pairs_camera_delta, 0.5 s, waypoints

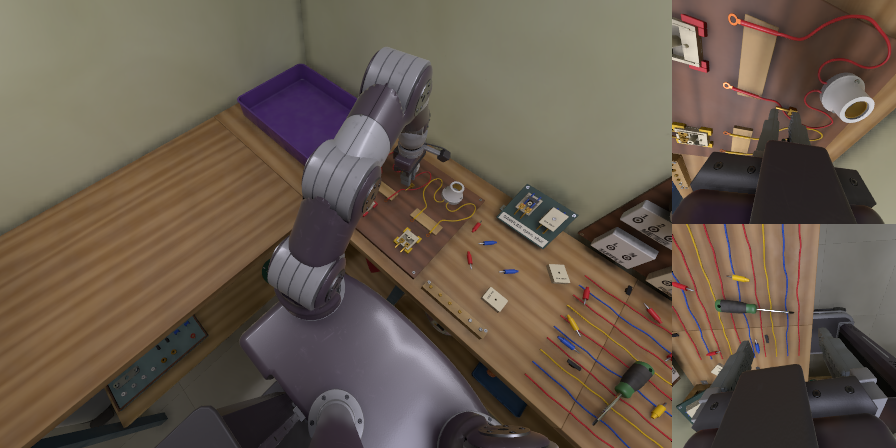R 589 344 449, 1 48 88, -62 70 -37, 94. L 223 -140 851, 16 48 86, 60 -74 31, 18. Base. Camera 732, 0 -48 -88

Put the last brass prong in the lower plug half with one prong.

R: position x=+0 y=+0 z=+0 | L: position x=-1 y=+4 z=-3 rotation rx=-4.3 ry=-24.8 rz=-34.0 | base forward=+0 left=+0 turn_left=+0.0
